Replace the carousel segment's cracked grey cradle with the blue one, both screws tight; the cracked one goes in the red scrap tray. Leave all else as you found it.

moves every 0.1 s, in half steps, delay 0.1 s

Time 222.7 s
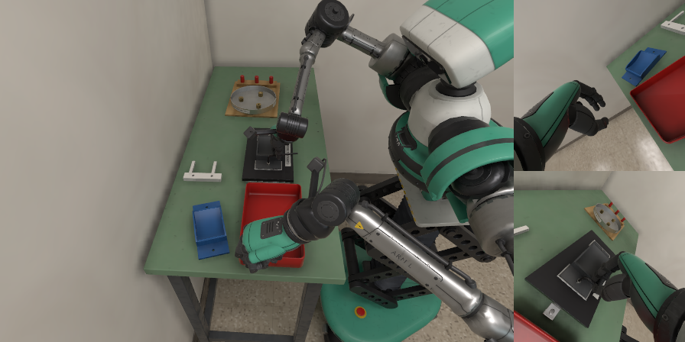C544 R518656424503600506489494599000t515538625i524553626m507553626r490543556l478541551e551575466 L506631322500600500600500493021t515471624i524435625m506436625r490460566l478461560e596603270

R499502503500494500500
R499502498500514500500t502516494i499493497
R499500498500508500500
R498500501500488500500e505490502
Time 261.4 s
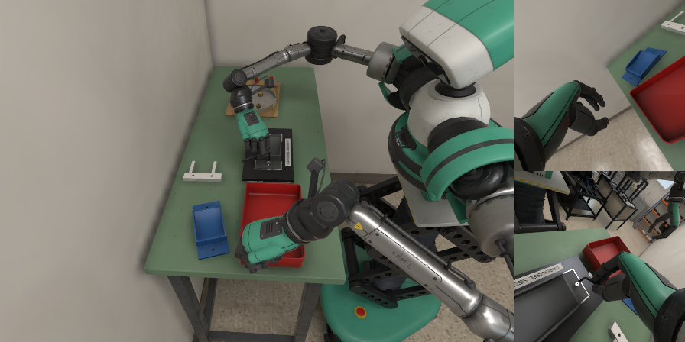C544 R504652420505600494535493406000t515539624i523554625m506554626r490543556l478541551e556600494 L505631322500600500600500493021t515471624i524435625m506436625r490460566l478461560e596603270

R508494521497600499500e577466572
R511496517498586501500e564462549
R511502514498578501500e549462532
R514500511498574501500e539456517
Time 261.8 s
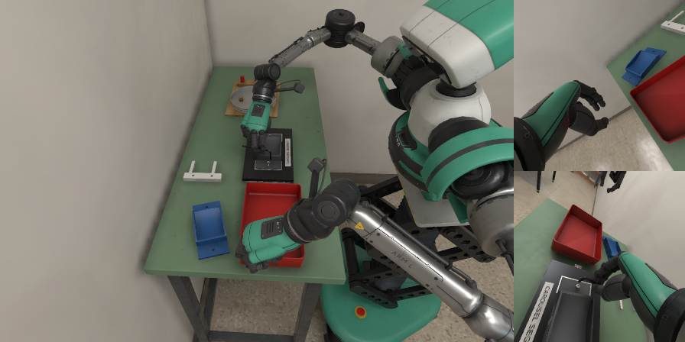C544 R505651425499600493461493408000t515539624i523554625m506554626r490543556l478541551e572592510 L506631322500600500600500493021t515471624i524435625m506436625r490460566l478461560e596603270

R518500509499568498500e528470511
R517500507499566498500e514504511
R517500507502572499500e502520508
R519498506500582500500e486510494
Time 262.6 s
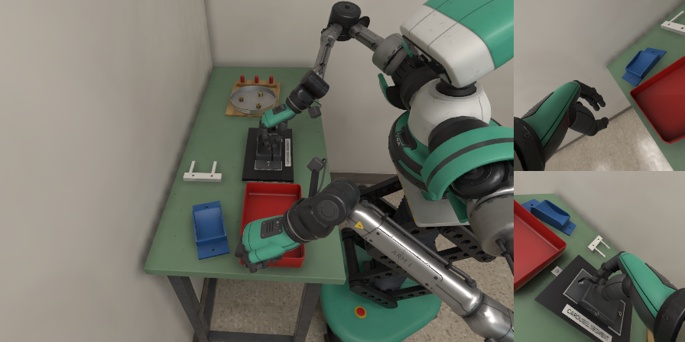C544 R514651428492600496400492501000t515539624i523554625m506554626r490543556l478541551e572588508 L506631322500600500600500493021t515471624i524435625m506436625r490460566l478461560e596603270

R528502480503618496500e407482372
R527502474503618496500e429460359 Le500500500
R525500470503614496500e459432351
R516496474503592496500e484436381
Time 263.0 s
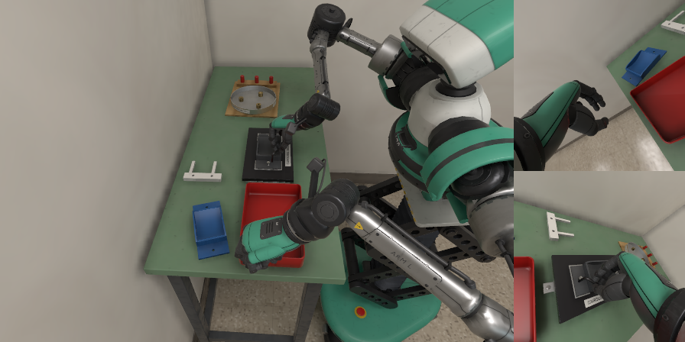C544 R519652424493600503436493576000t515539624i523554625m506554626r490543556l478541551e554582483 L505631322500600500600500493021t515471624i524435625m506436625r490460566l478461560e596603270

R511496481503562496500e495464420
R506498490501532497500
R501498497501512497500
hold
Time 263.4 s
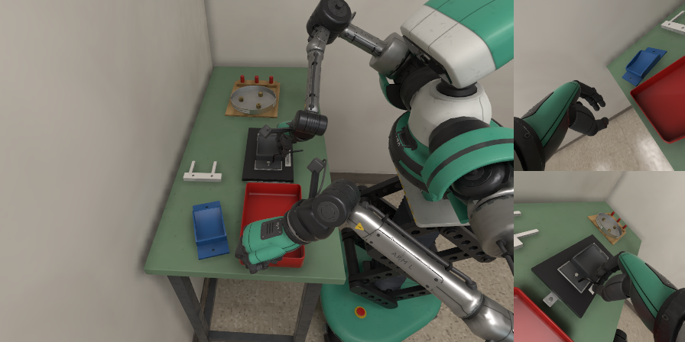C544 R522651420495600508480492598000t515539624i523554625m506554626r490543556l478541551e552573466 L506631321500600500600500493021t515471624i524435625m506436625r490460566l478461560e596603270

Rt502516494m499492496
hold
hold
hold
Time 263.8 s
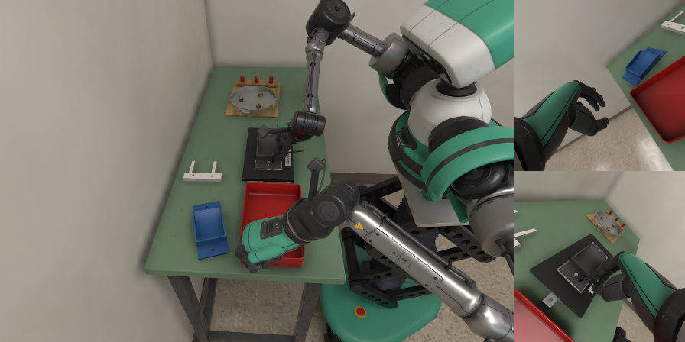C544 R522651420497600508481492598000t515539624i523554626m506554626r490543556l478541551e551573465 L506631322500600500600500493021t515471624i524435625m506436625r490460566l478461560e596603270

R488510512499502498500
R476520525497504495500
R479518521e499506507
R488508512500502496500e504492498
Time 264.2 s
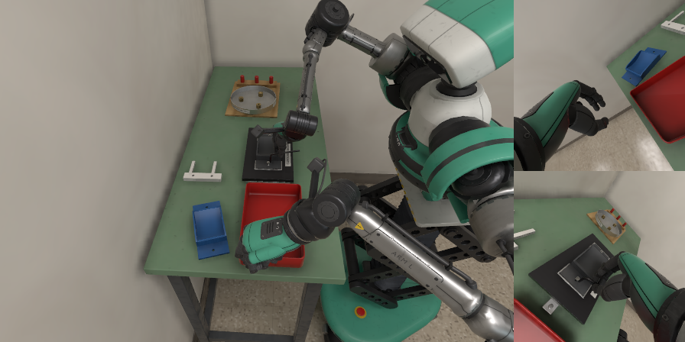C544 R519654423499600507482493598000t515539624i523554626m506554626r490543556l478541551e551575467 L506631322500600500600500493021t515471624i524435625m506436625r490460566l478461560e596603270

hold
R500498500500500500500
R502500499
hold
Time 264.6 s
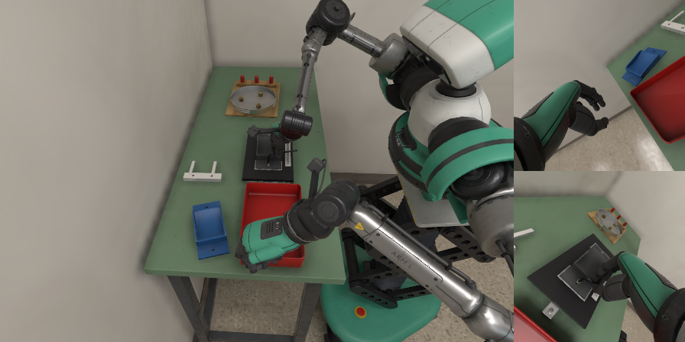C544 R518654424500600507483493598000t515539624i523554626m506554626r490543556l478541551e551574467 L506631321500600500600500493021t515471624i524435625m506436625r490460566l478461560e596603270

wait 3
R501500502
R502502504
R502504504
hold
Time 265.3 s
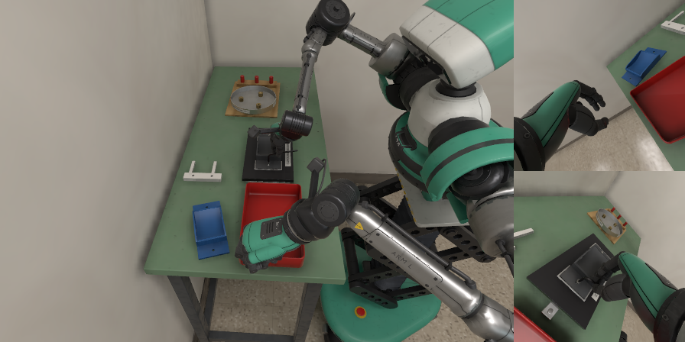C544 R518655424500600507483493598000t515539624i523554626m506554626r490543556l478541551e551574467 L506631322500600500600500493021t515471624i524435625m506436625r490460566l478461560e596603270

R502502499500506500500
R503500496500510500500
R502500499500500500500
R499500503500492500500
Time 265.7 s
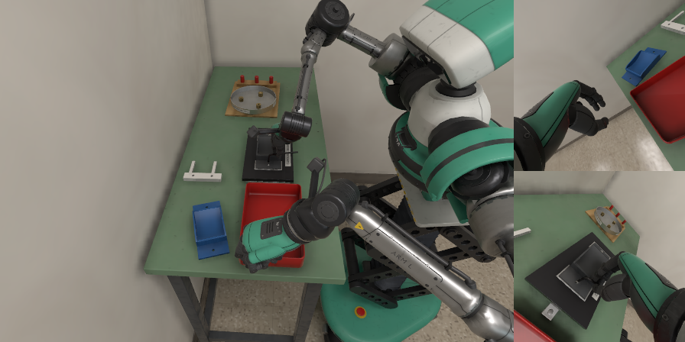C544 R518655424500600507486493599000t515539624i523554625m506554626r490543556l478541551e551574466 L506631322500600500600500493021t515471624i524435625m506436625r490460566l478461560e596603270

R500502500500504500500
R500502496500516500500
R499502498500502500500
R500502504500482500500
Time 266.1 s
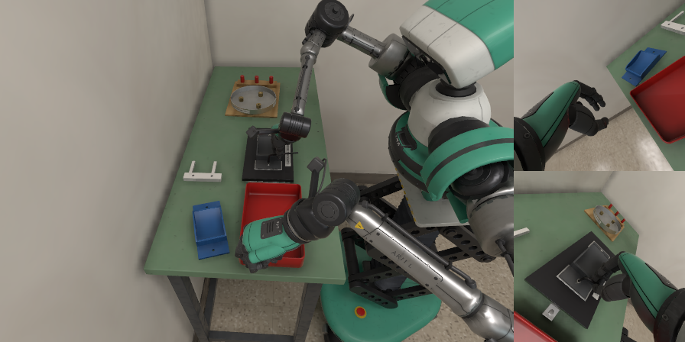C544 R518656424501600507489493599000t515539624i523554625m506554626r490543556l478541551e551575466 L506631322500600500600500493021t515471624i524435625m506436625r490460566l478461560e596603270

R502500504500494500500
R501500497500514500500
R499500498500508500500
R498500501500488500500
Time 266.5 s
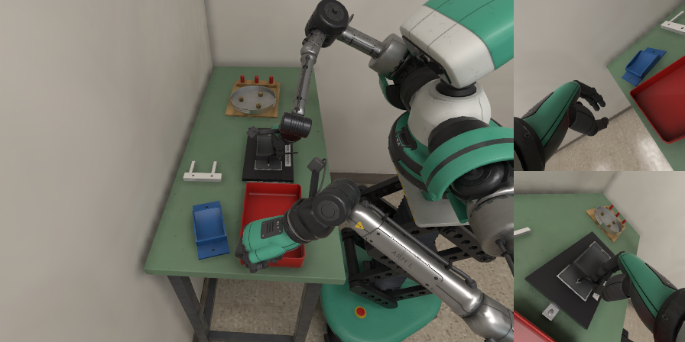C544 R518656424500600507488493599000t515539624i523554625m506554626r490543556l478541551e551575466 L506631322500600500600500493021t515471624i524435625m506436625r490460566l478461560e596603270

R498498505500476500500
R499498507500474500500
R500500504500484500500e508486507
hold
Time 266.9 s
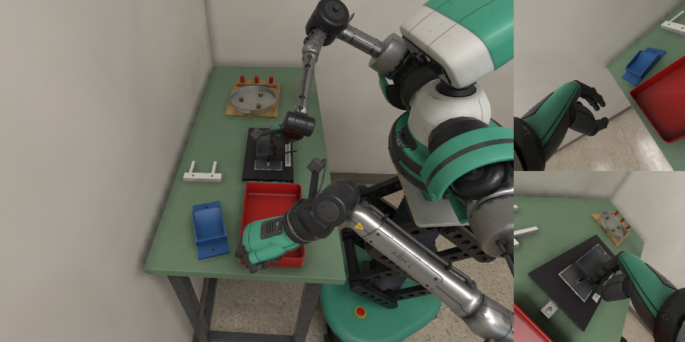C544 R518656425500600507475493597000t515539624i523554626m506554626r490543556l478541551e552574469 L506631322500600500600500493021t515471624i524435625m506436625r490460566l478461560e596603270

hold
R500500500
hold
hold
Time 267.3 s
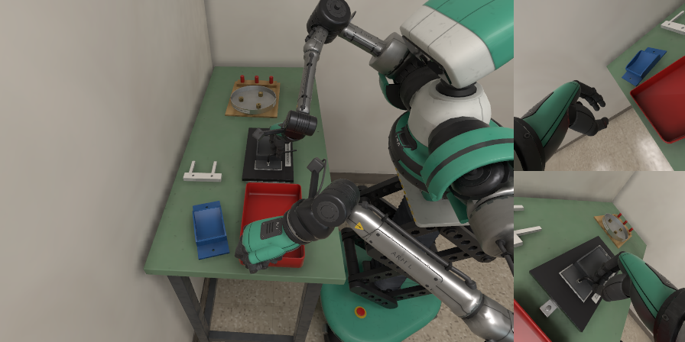C544 R518656425500600507473493596000t515539624i523554626m506554626r490543556l478541551e552573468 L506631321500600500600500493021t515471624i524435625m506436625r490460566l478461560e596603270

R498500505501480502500
R496500511501456502500
R493500517500432500500
R487500520500414500500e536486574
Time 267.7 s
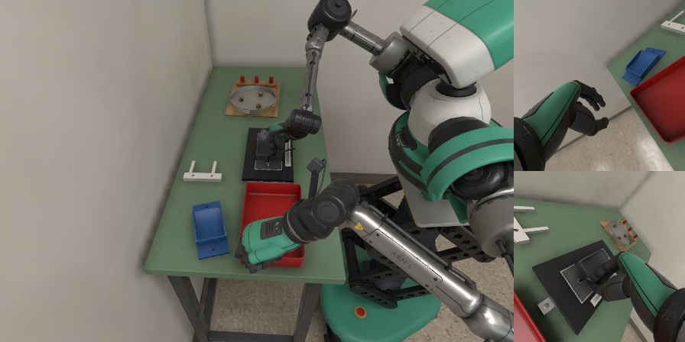C544 R517656426498600507458493590000t514539624i523554625m506554626r490543556l478541551e554572472 L506631321500600500600500493021t515471624i524435625m506436625r490460566l478461560e596603270

R484498517499406503500e547486584
R482498513499404503500e554496589
R480498510500404500500e556524602
R478498506500404500500e557560613
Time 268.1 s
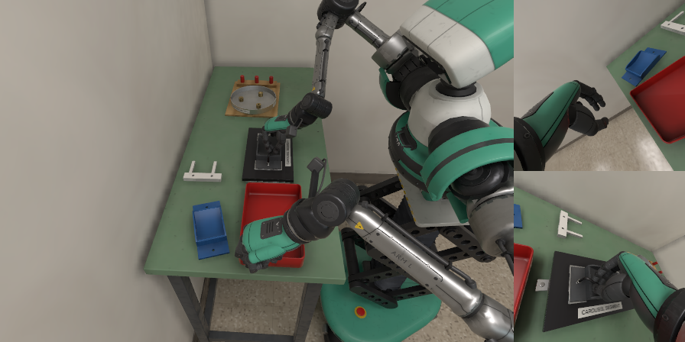C544 R514656430494600504411493544000t514539624i523554625m506554626r490543556l478541551e563570489 L506631322500600500600500493021t515471624i524435625m506436625r490460566l478461560e596603270

R475500503499404503500e557568599
R476500501499406503500e550566576
R479498497499414503500e539540548
R482498495498426501500
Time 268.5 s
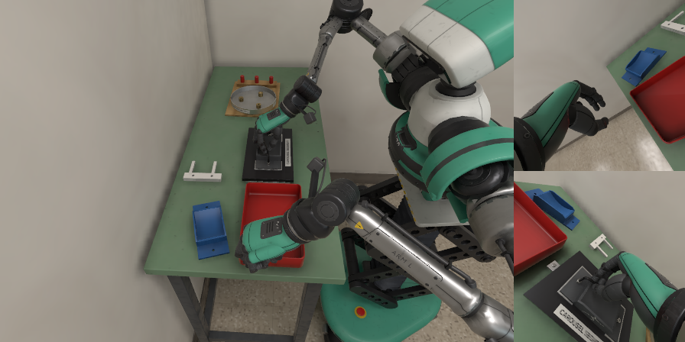C544 R509656430493600500406494467000t515539624i523554626m506554626r490543556l478541551e576584510 L506631322500600500600500493021t515471624i524435625m506436625r490460566l478461560e596603270

R485500492498432501500
R484498490498436501500
R486498489498438501500e484544503
R488498488498436501500e479568503
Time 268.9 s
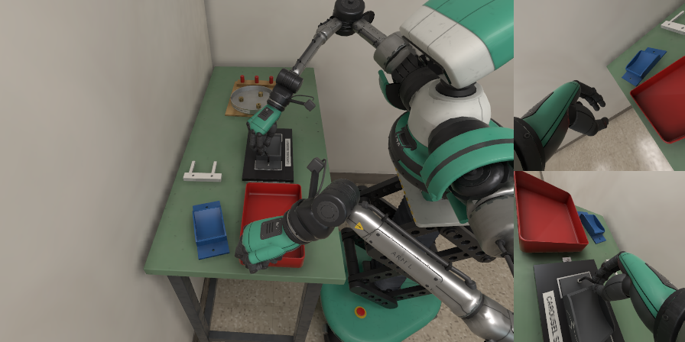C544 R506656428494600497430494429000t515539624i523554626m506554626r490543556l478541551e576585510 L506631322500600500600500493021t515471624i524435625m506436625r490460566l478461560e596603270

R490500489500428500500e471576494
R492498484500420500500
R496500478500412500500
R499498474500406500500
